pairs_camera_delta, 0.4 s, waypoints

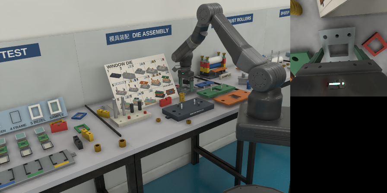R 273 -56 1707, 7 93 35, -53 -26 80, 96. Base. Camera 600, -7 -93 -35

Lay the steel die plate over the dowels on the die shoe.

position x=+9 y=-31 z=-24 rotation rx=-0.1 ry=+0.0 rz=+0.1 grip=-10 | base forward=+0 left=+0 turn_left=+0.0
